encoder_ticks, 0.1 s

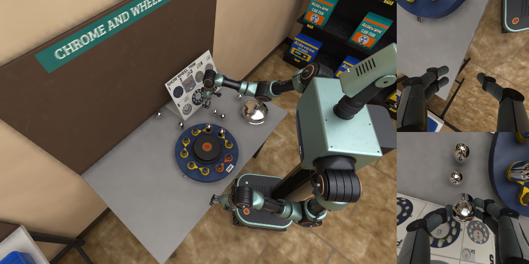R joints 24 22 74 20 -99 -83, 536 -403 128, 0 0 -100, 23 97 0, 35, tips 0 -26 145, 12 27 146, -12 26 147. L joints -12 5 127 4 -94 -12, 413 250 162, 35 0 -94, -91 25 -33, 52, tips 0 35 146, 12 -34 146, -12 -34 146. Torso joints 848. Base. Camera 493 492 1292, 6 -50 -87, -99 -12 0
2326,2299,2888,2279,920,1106,35,0,-26,145,12,27,146,-12,26,147,1907,2101,3491,2091,977,1914,52,0,35,146,12,-34,146,-12,-34,146,848,0,0,2048

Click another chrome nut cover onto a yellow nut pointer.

2357,2206,2890,2191,895,1097,21,0,-7,139,12,11,142,-12,10,142,1906,2101,3492,2091,978,1914,53,0,34,146,12,-34,147,-12,-34,146,848,0,0,2048
